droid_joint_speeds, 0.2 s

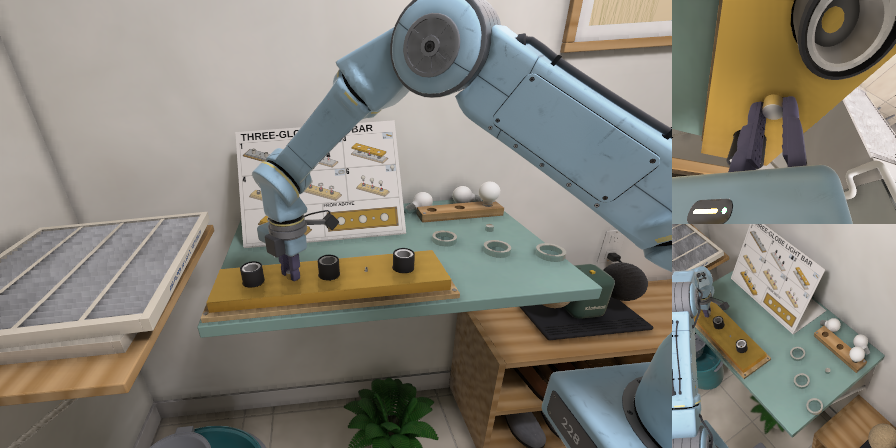R joints 37 49 0 82 -14 56 -94, 540 -363 54, 1 0 -100, -66 75 -1, 18. Torso joints 536. Camera 477 218 432, -4 -90 -43, -100 7 -6

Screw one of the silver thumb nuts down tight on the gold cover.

[-0.38, 0.05, -0.58, -0.04, 0.55, 0.04, 1.85, 1.00, 0.002]
